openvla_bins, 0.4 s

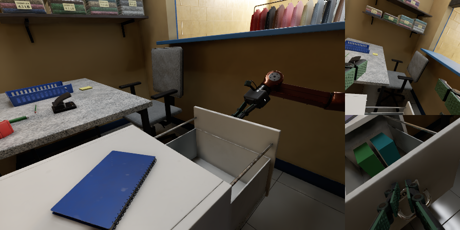R 291 25 790, -71 71 -3, -30 -26 92, 16. L 71 -282 240, -39 -27 88, 90 -30 31, 138. Camera 648, -9 -91 -40

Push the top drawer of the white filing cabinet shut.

73 151 87 127 123 127 30 128 128 129 128 128 128 255
